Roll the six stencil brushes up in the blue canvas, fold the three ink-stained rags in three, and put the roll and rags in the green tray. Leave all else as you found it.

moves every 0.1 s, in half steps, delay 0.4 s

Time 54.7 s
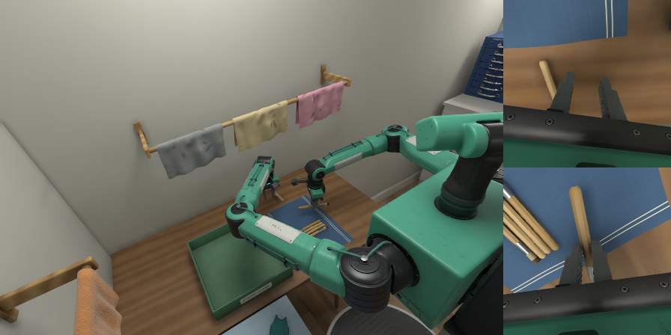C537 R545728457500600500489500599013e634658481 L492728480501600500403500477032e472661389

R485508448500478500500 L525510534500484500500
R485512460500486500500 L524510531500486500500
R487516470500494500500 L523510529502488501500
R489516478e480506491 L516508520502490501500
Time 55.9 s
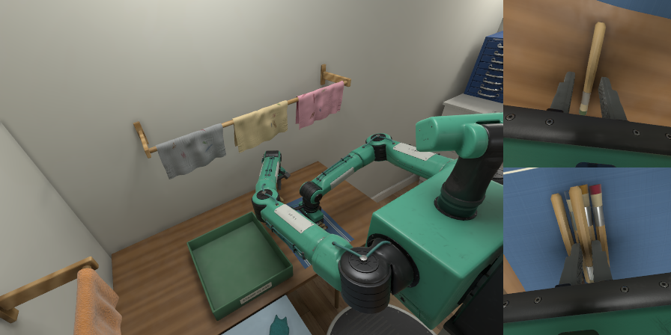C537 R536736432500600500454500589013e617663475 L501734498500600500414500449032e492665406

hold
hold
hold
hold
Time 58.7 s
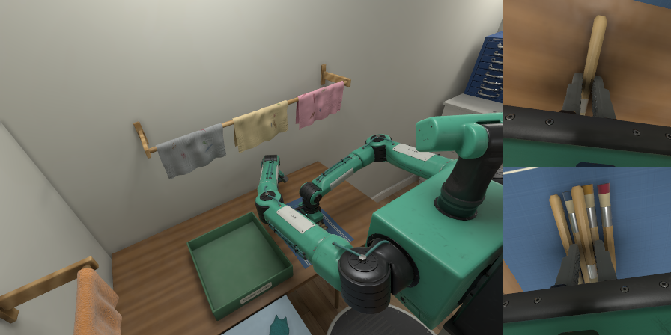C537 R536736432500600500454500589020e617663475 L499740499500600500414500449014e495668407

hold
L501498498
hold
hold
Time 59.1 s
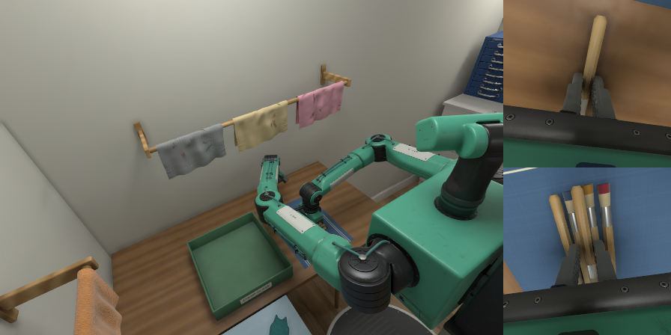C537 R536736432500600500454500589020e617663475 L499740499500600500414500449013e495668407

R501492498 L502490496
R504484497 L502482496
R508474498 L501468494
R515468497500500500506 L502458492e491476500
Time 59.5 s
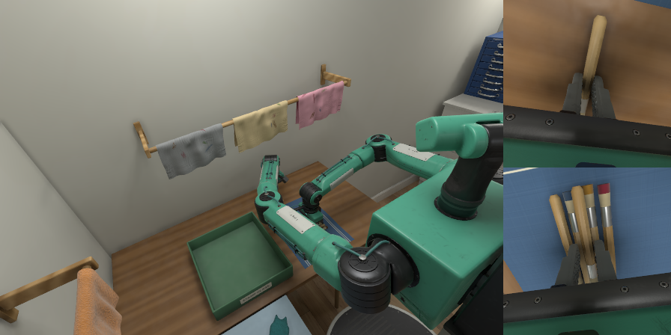C537 R536736432500600500454500589020e617663475 L499740499500600500414500449013e495668407

R532470495 L504458484500506500500
R552476492502500501506 L507466474498514499500
R568484489 L511476463498522499500
R577490488500500500506 L516484454500528500500
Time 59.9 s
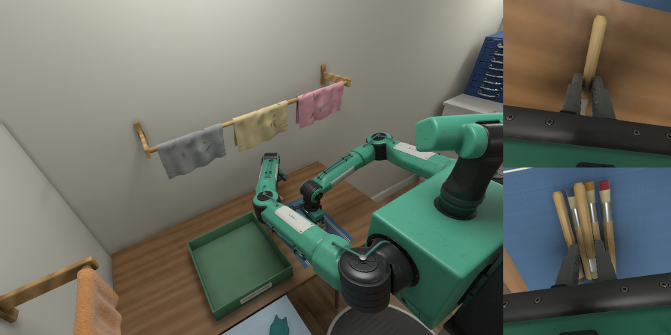C537 R537731432500600500454500589025e618661476 L499735498500600501414500449013e492665406

R582492488 L516492445500532500500
R583492486498500499506e562490516 L517494443500532500500
R581494485 L516494445500532500500
R580494487501500498505 L516494445498534499500e469494469
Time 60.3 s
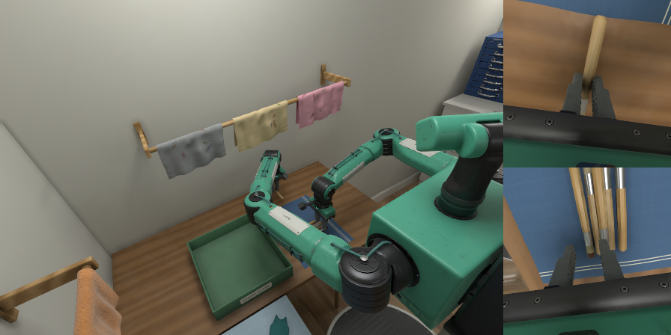C537 R549728430499600500454499589037e625659478 L501730492500600500408500460013e486663402

R576494489 L516494445497534501500
R569494490 L516494445499534502500
R551496489 L516494445500532500500
R532496492 L515494444498532499500
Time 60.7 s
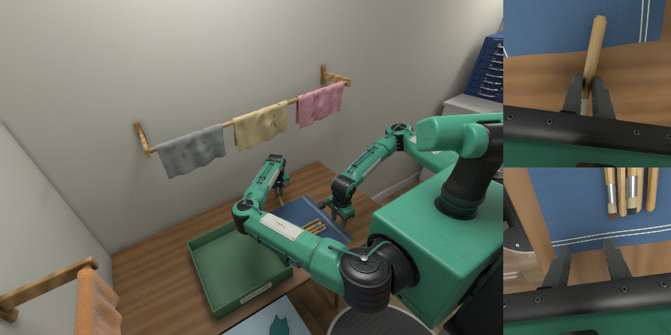C537 R569726427499600500454500589048e643657482 L505729479500600500401500488013e474662391

R515498497 L515496444498534499500
R505498498500500500503 L516496445500534500500
L518494446500532500500e480494473
L518494446500532500500e483490477
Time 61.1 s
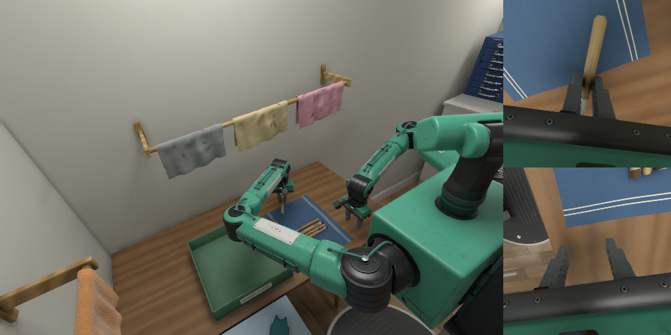C537 R580725425499600500454500589048e651657483 L508727468499600500401499510013e469661386

L523496449500532500500
L528498454498532499500
L535498457498534499500
L540500460500534500500
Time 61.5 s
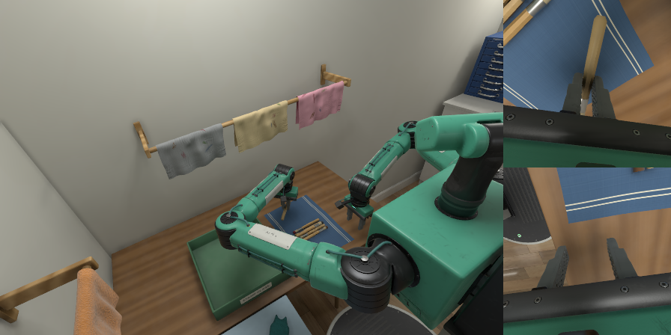C537 R582725425499600500454500589051e653657483 L511727456500600501406499535013e463661378

L542500461499532502500
L543500462499532502500
L543502462500534500500
L542502461500534500500e503496506
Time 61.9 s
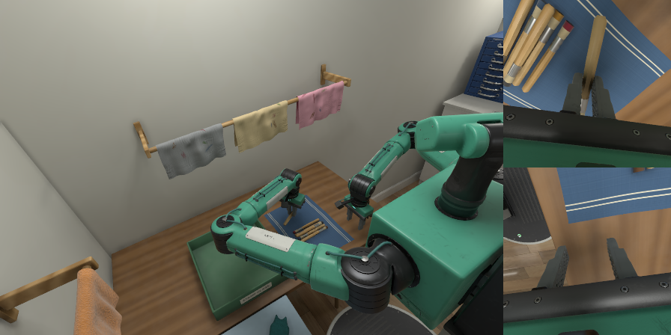C537 R582725425500600500454500589051e653657483 L518727446500600500419500558013e461660374

L541502463500532500500
L540502465500528500500
L535508469500520500500
L528512474500512500500
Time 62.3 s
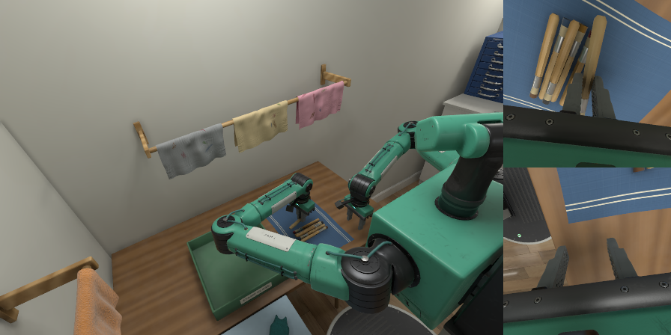C537 R581725425500600500454500589051e653657483 L528727437499600500439499579013e461660375

L520516479498506499500
L514518487
L508516493
L505514496
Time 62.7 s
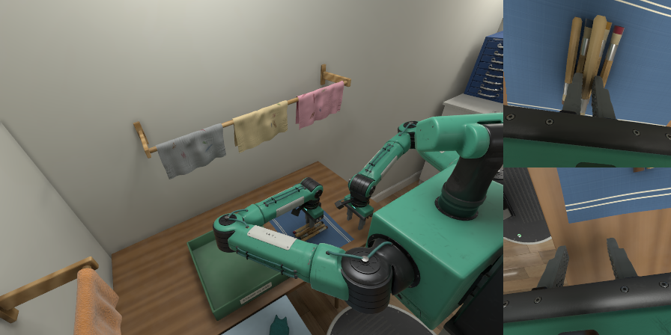C537 R582725425500600500454500589051e653657483 L536729430499600500453499588013e462661376

L502510496
L501506498
hold
hold
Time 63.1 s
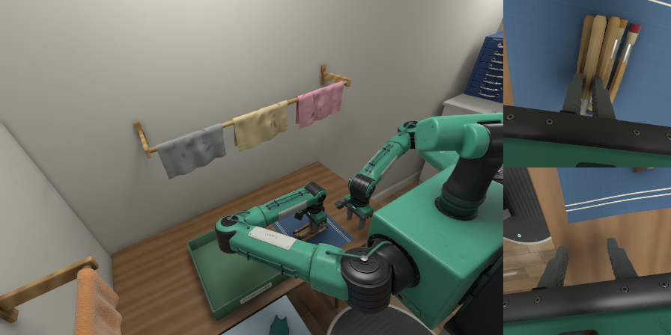C537 R582725425500600500454500589051e653657483 L538733429500600500453500588013e463664377

hold
hold
hold
R500500500
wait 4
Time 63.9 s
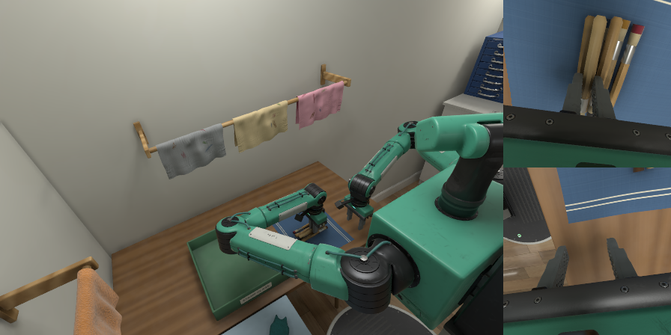C537 R582725425500600500454500589051e653657483 L538734428500600500453500588013e463664377

hold
L501498498502500501507
hold
L501500498500500500510
L501500498500500500504
L501498498500500500497
hold
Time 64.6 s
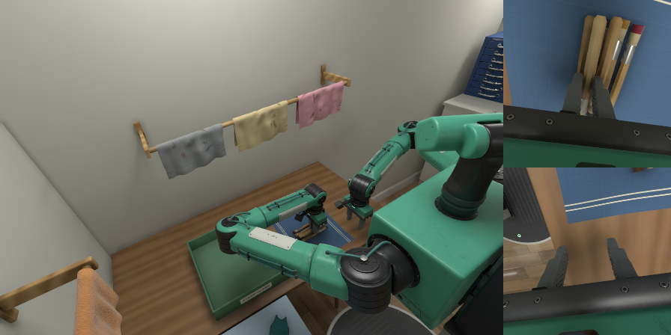C537 R581725425500600500454500589051e653657483 L538734429500600500453500588013e463664377

hold
hold
hold
hold
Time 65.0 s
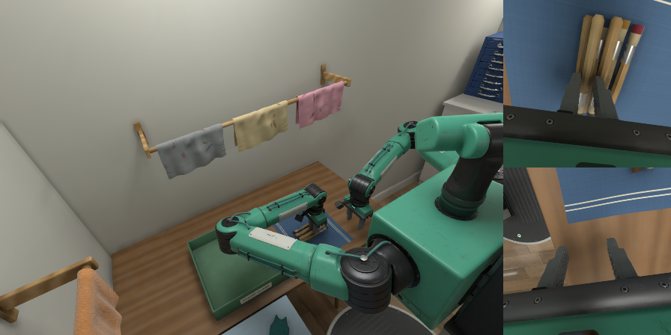C537 R581725425500600500454500589051e653657483 L538734428500600500453500588017e463664377

L501492498
L499486497
L498478495
L498474487500500500506
L491476470
R499500497 L484484455500500500507
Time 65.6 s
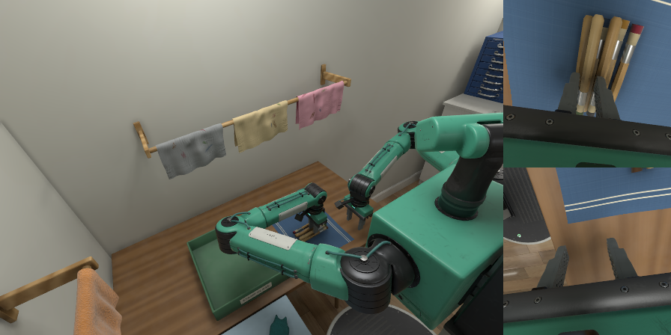C537 R581725425500600500454500589051e653657483 L538733428500600500453500588020e463664377

L479492438
R499500497 L474498427500500500508e469492440
R496504495 L472502421e468492433
R491508491 L474504422500500500506
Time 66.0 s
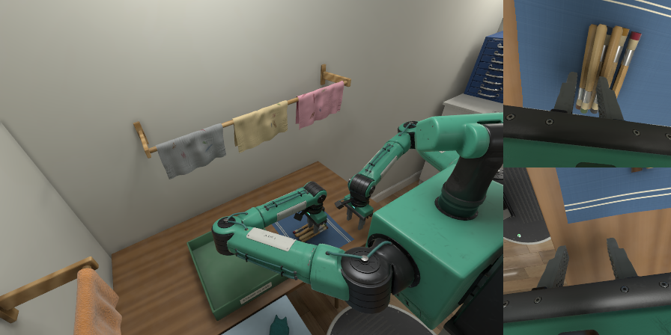C537 R581725425500600500454500589051e653657483 L536728424500600500453500588034e461662374

R487512486 L476506428
R484516484 L480510437
R482520483 L487516452
R481520485 L493520467
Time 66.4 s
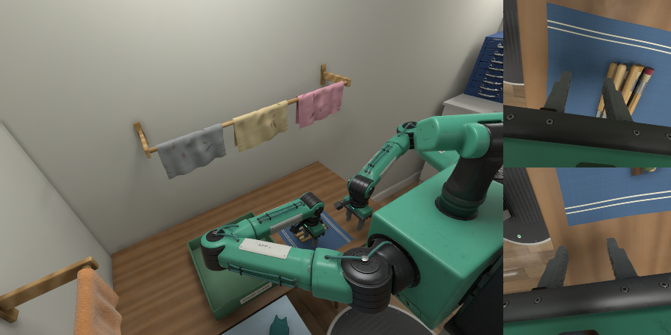C537 R580726425500600500454500589051e652657483 L530728408500600501453499588048e454660361

R483518486 L499518481
R484516484 L500512491500500500503
R488512489 L502506496
R493508492
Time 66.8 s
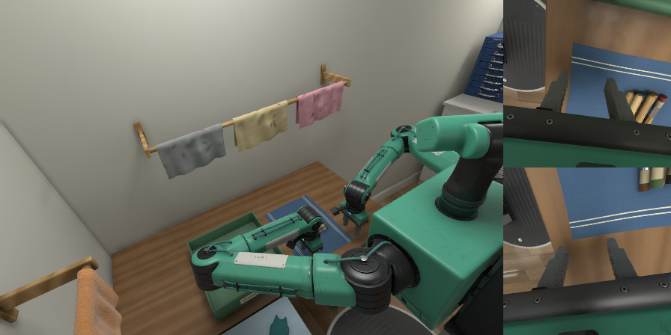C537 R576731421500600500454500589051e644662482 L526732395500600501453499588048e449662346

hold
hold
hold
hold
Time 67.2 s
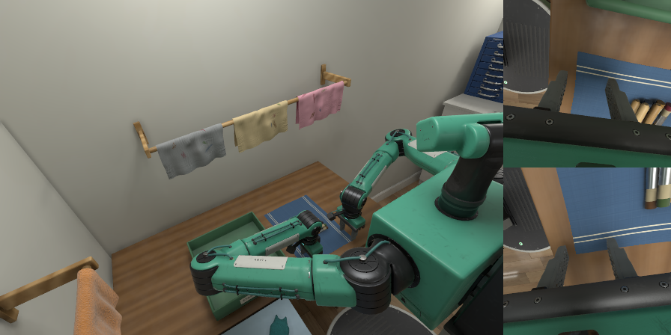C537 R573734419500600500454500589051e640664481 L526734394500600501453500588051e449663345

hold
hold
hold
L502498501
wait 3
R502500501500500500497 L503502499499500502497
R500504500500500500494 L502504501
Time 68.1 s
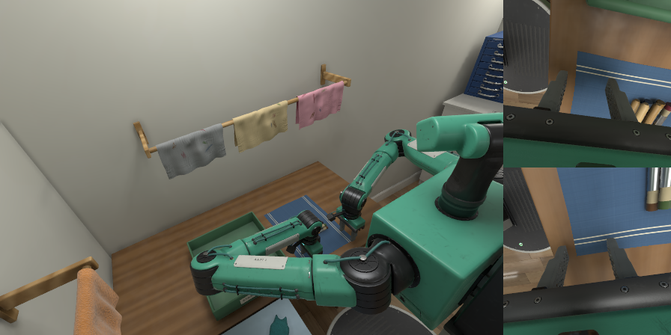C537 R573734418500600500454500589051e640664481 L526734394500600501453500588051e449663345

R499508502 L500506504500500500500
R498510504500500500497 L500510504500500500494
R497514505 L498514504
R497514505 L497514505
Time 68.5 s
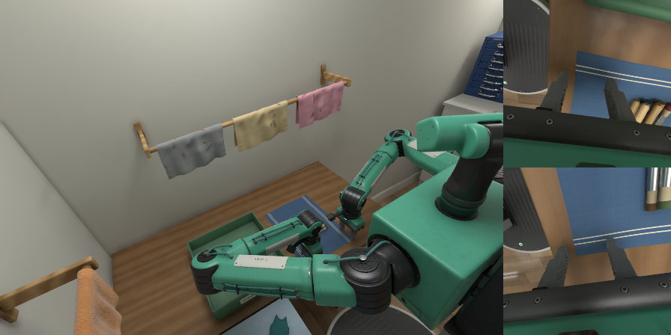C537 R572734419500600500454500589045e640664481 L526734394499600500453500588048e450663346

R498512504 L499512506
R501510503 L501510503
R501508503 L502508501
R500506500500500500497 L500506500
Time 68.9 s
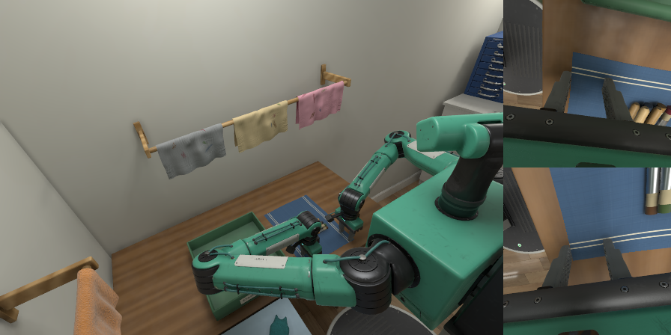C537 R572737420500600500454500589042e640666481 L525737396500600500453500588042e450664346

R501504498 L500504500
hold
R503500499 L503500499
hold
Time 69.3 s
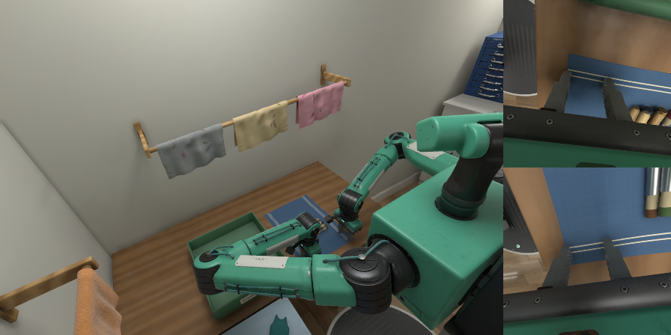C537 R571739421500600500454500589042e640667481 L525740396500600500453500588042e450665346

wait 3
R503502499 L503500499
R503504499 L503502499
R500504500 L501504498
L501506498500500500497
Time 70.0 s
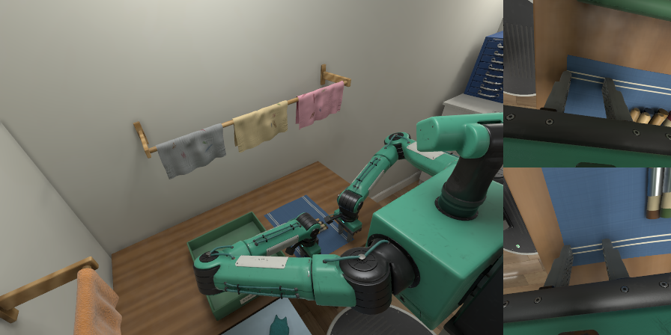C537 R571740420500600500454500589039e640668480 L525740396500600500453500588042e450666346

hold
L500504500
hold
R503504499500500500496 L500502500502500501496
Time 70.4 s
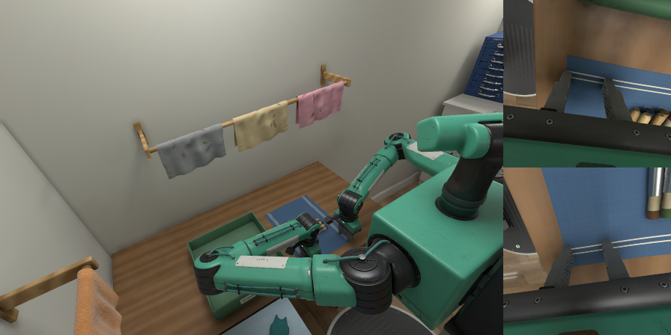C537 R571740420500600500454500589039e640668480 L525740396500600500453500588039e450666346

hold
hold
R501504498500500500497 L500504500
R501504498500500500495 L500504500500500500495
hold
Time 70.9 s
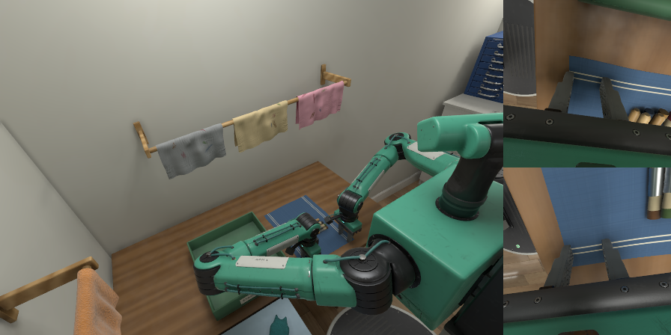C537 R571740420500600500453500589035e640668480 L525740396500600500453500588035e450666346

R502504501500500500497
hold
R503502499500500500497 L501502498502500501495
hold
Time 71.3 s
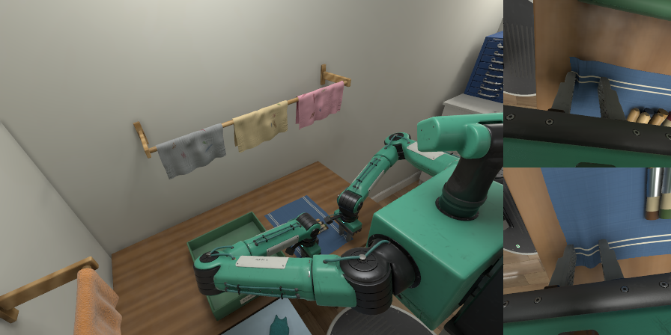C537 R571740420500600500453500589031e640668480 L525740396500600500453500588030e450666346

R503504499 L501504498500500500497
hold
R503504499500500500495 L500504500500500500497
hold
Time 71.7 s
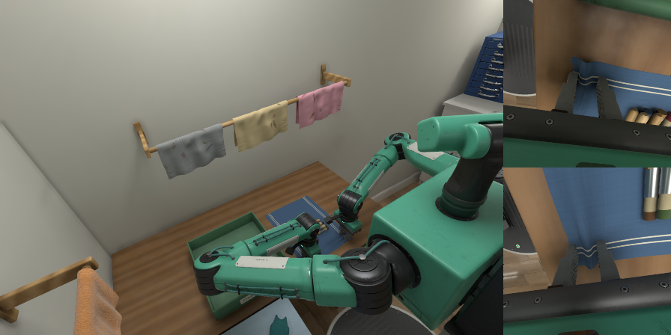C537 R571740420500600500453500588025e640668480 L525740396500600500453500588025e450666346

hold
hold
hold
hold
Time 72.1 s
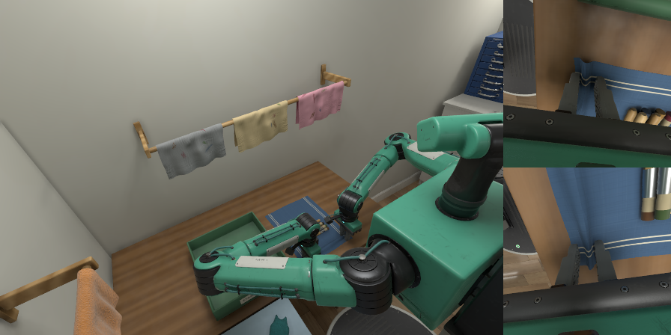C537 R571740420500600500453500588020e640668480 L525740396500600500453500589020e450666346

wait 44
R503504499500500500495 L503504499502500501495
hold
R503504499500500500497
hold
R501504498500500500497 L500504500500500500495
hold
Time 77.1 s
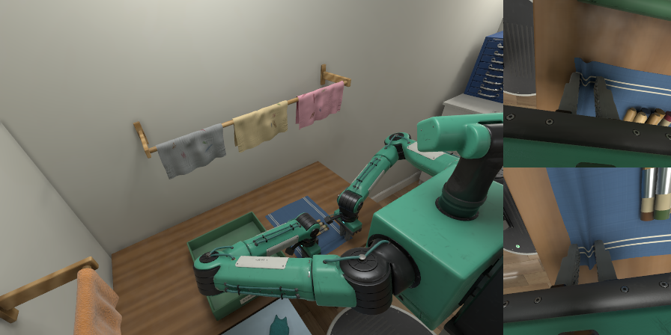C537 R571740420500600500453500588015e640668480 L525740396500600500453500588015e450666346

hold
hold
R503504499500500500497 L501502498500500500497
L501504498
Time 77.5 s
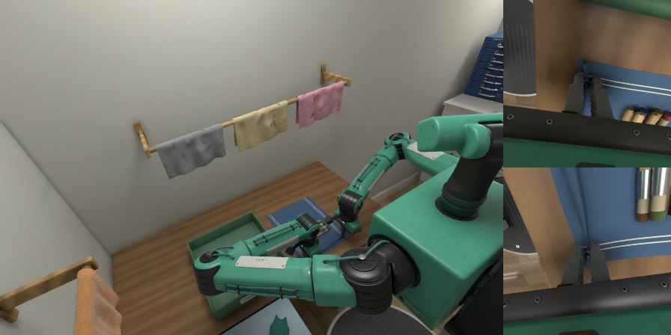C537 R571740420500600500453500588010e640668480 L525740396500600500454500589010e450666346

hold
hold
R503504499500500500497 L501504498500500500497
hold
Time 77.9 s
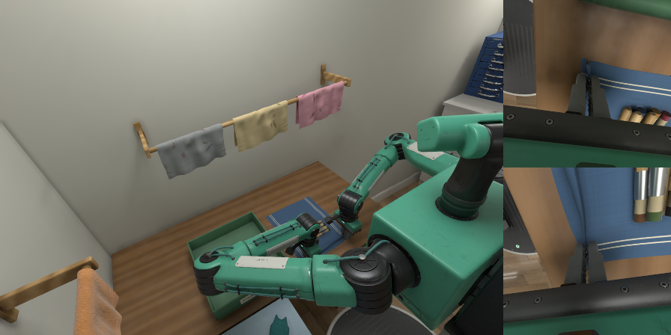C537 R571740420500600500453500588005e640668480 L525740396500600500454500589005e450666346

hold
hold
hold
R503504499500500500504 L500504500500500500504
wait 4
R502500501 L500500500
R502496501 L500494500
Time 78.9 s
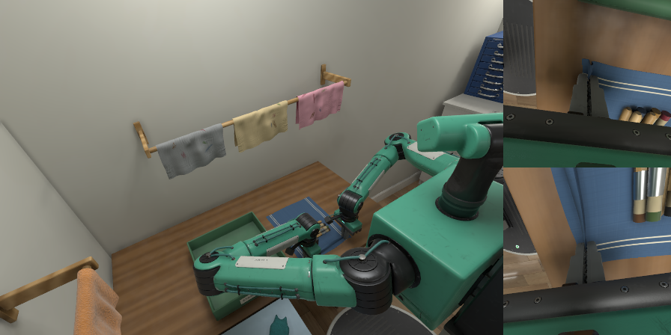C537 R571740420500600500453500588002e640668480 L525740396500600500454500589002e450666346

R499488502498500499500 L499486502498498499500
R498480504496500498500 L501480503496498500500
R499476506493500496500 L497478505492500498500
R498476508489500494500 L496478507488500493500
R495478509486500492500 L498478508486500492500
R495480509484500491500 L497480510484500491500
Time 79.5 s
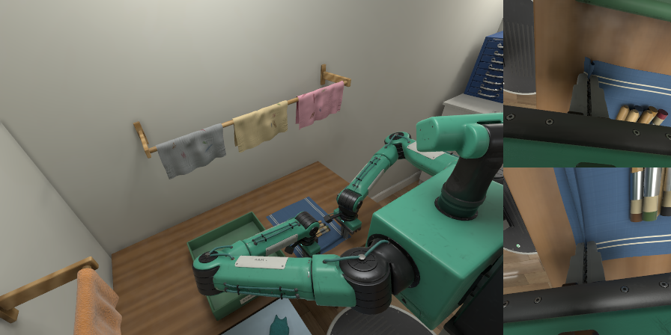C537 R571739421500600499453501588002e640667481 L525738397501600499453501588002e450665346

R496482511484500491500 L496482511484500491500
R496482511483500493500 L495484513483500493500
R493484512482500490500 L495484513481500492500
R492486514482500490500 L492484514482500490500
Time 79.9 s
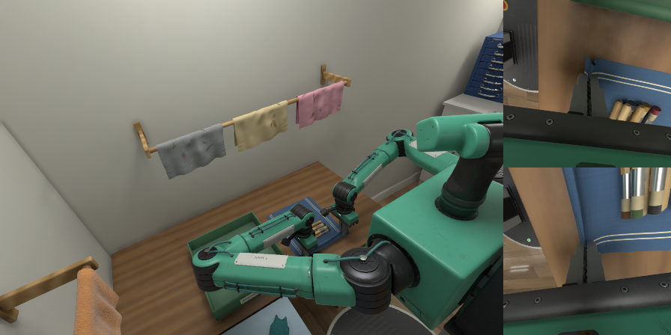C537 R570734423506599490454512588002e642665481 L524734399505599490453511588002e450663347

R492486514484500491500 L491486516484500491500
R494488515484500491500 L494488515484500491500
R493490517484500491500 L494490515484500491500
R492494519483500493500 L491494516484500491500
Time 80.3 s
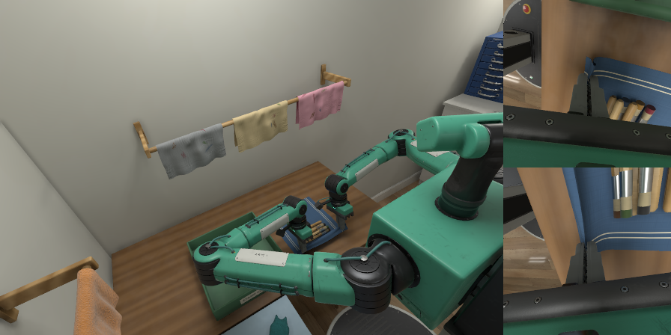C537 R568730426513596477455526585002e643664481 L522730402512596476454526585002e451661351

R492494519483500493500 L493496517484500491500
R492494519484500491500 L493494517483502493500
R491496516484500491500 L490496518485500494500
R491498516486500492500e481502497 L490498518486500492500
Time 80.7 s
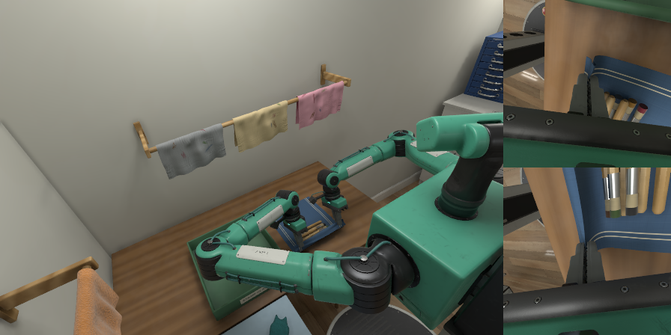C537 R566728430519591463457541580002e643666481 L520728406520591463457541580002e452661355

R493500517486500492500e486504497 L491500516486500492500
R492502519486500492500 L493502517486500492500
R492504519486500492500 L492504519486500492500e515508531
R491504516488500493500 L492504519488500493500e515504531
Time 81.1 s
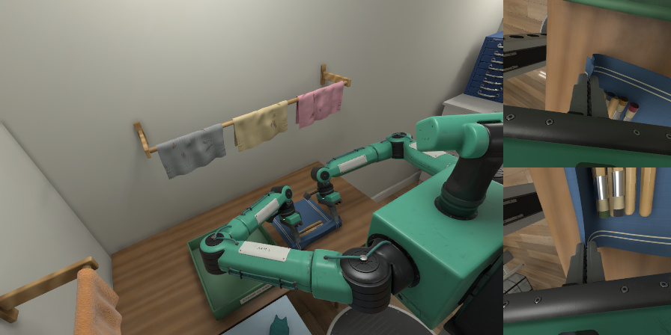C537 R564728435525584452460554574002e640667480 L518727410525585453460553575002e454663360

R491506516488500493500 L493506517487500495500
R493506517488500493500 L492506514487500495500
R493508517488500493500 L492508514488500493500
R492510514489500494500 L494510515488500493500
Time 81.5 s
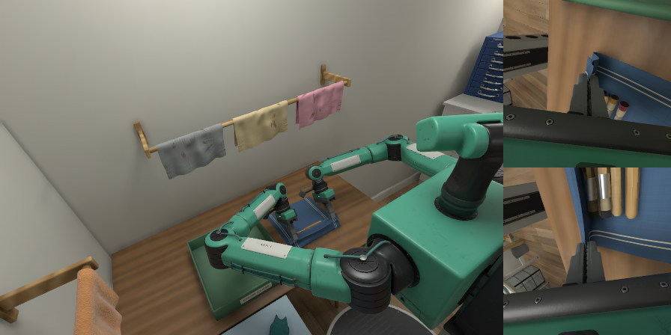C537 R562728438529578445464563569002e638669480 L516728414529578445463563569002e456664364

R493510512489500494500 L494512515489500494500
R495510513491500495500 L495510513491500495500
R497508510493500496500 L495506509492500498500
R497504505495500497500 L498504504
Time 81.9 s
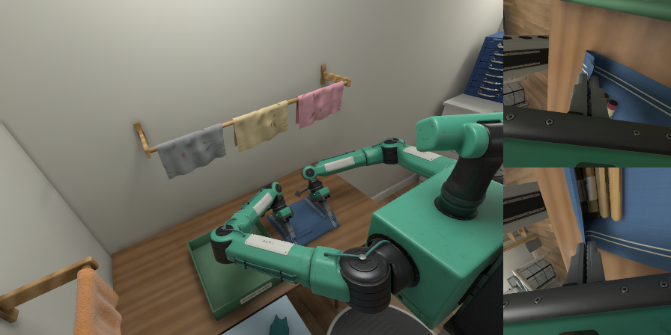C537 R560730442533570437467571562002e634672478 L514730418533571437467571562002e459666370

L500500500498502499500
hold
hold
hold
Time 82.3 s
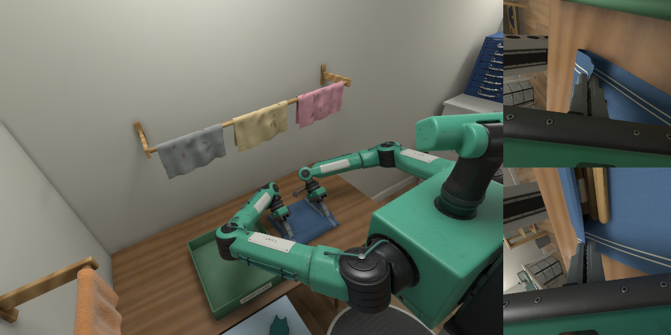C537 R558733445536565433470576557002e630675476 L512732421535565433469576557002e462669374

hold
R502498501 L502500501
R500498504 L501500503
R496500507501500503500 L499498506502498501500
R495500509 L495498509
R497498510504500502500 L494500511502500501500
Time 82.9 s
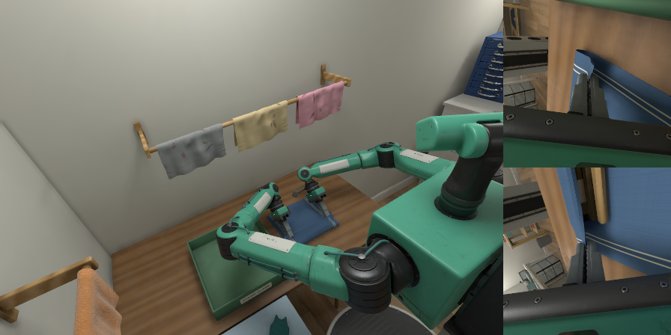C537 R558733445536564432470577557002e629675476 L512733421535565432470576557002e463669375

R496498511 L496500511502500501500
R496500511504500502500 L496500511504500502500
R494502511504500502500 L496502511505500503500
R494504511505500503500 L496504511505500503500
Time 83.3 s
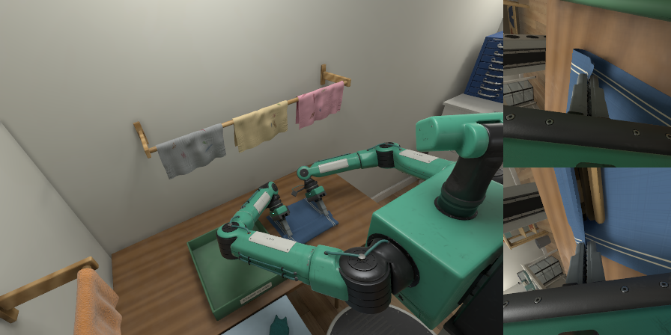C537 R557733447535565433469576557002e629675476 L511733423535565433469576557002e463669375

R496506511505500503500 L496504511505500503500
R497506510505500503500 L495506509505500503500
R495508509507500504500 L495508509505500503500
R496510507507500504500e491494500 L496510507507500504500
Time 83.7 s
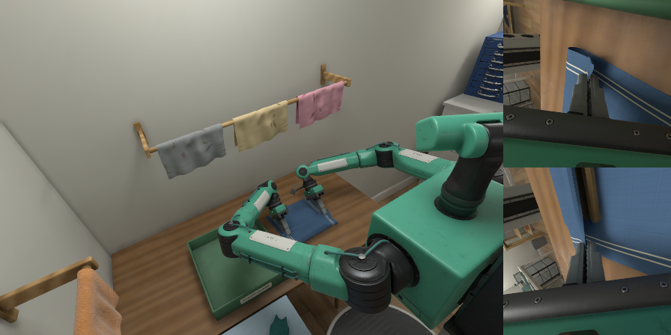C537 R556733450534567435468574560002e627675476 L510734426534568435468574560002e464669376

R500510504507500504500 L500510504508500502500
R501506503507500504500 L500506500507500504500
R502504501 L500504500
R501502498502500501500 L502502501502500501500
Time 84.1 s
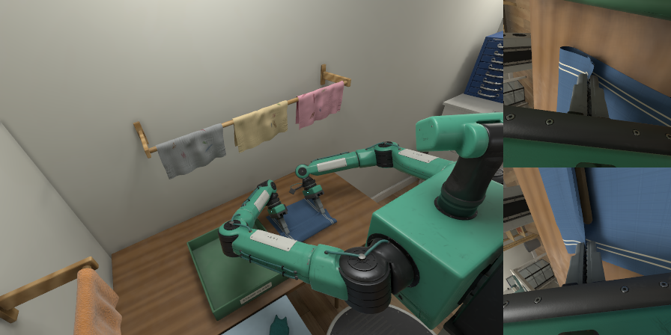C537 R554736452533571438467570563002e627674476 L509736428533571438466570563002e464669377

R501500498
hold
hold
hold
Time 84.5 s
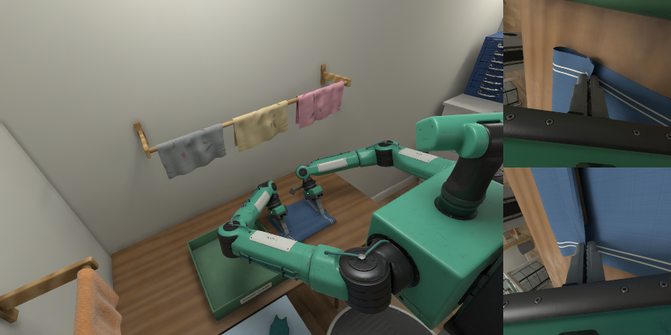C537 R554737453531574441465567565002e627673476 L508737429532574441465567565002e464669376

hold
hold
L501496498
R503498499500500500510 L501496498500500500510
R503498499500500500506 L501496498500500500505
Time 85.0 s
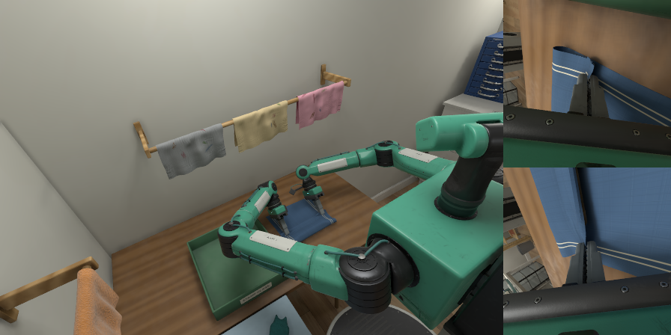C537 R554737453531574441465567566002e627673476 L508737429532574441465567565002e464669376

R501496498500500500508
L501496498
R501496498502500501504 L501496498502500501509e502494505
R502494501 L500494500
